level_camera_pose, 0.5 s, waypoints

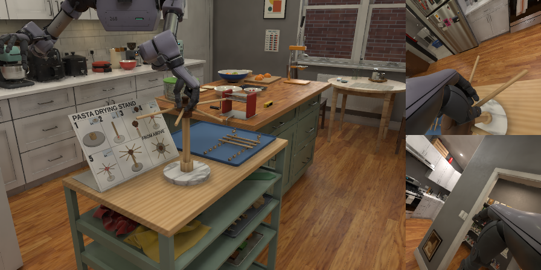R -700 141 1225, 10 78 -62, -9 -61 -79, 96, tips 15 -12 123, 26 105 124, 5 106 125, -16 106 122, -40 102 103. L -68 290 1099, -23 97 -1, -97 -23 13, 11, tips 15 -33 124, 22 -59 126, 5 -59 126, -12 -43 56, -28 -40 51. Base. Camera 592, 0 34 94, 100 0 0
R325535556510578438491439421096t500500500i500500500m500500500r500500500l500500500 L483573525477597499403477513011t500500500i500500500m500500500r500500500l500500500 B500500500

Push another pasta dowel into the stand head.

L490556539480598495413484547020t500505500i501495500m500495500r500502509l501503508
